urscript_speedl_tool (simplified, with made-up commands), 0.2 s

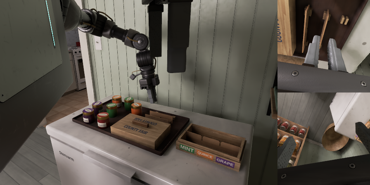R 35 41 269, 0 100 0, -11 0 99, 110. L 60 349 835, 17 98 -12, 56 0 83, 16. Camera 459, -1 34 94, 100 4 0

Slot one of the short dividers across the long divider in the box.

right: speedl(in_tool([0.000, 0.000, 0.000, 0.00, 0.00, 0.00]), a=5)
right: rq_move(0)
left: speedl(in_tool([-0.008, 0.002, 0.154, 0.00, 0.00, 0.00]), a=5)
left: rq_move(219)
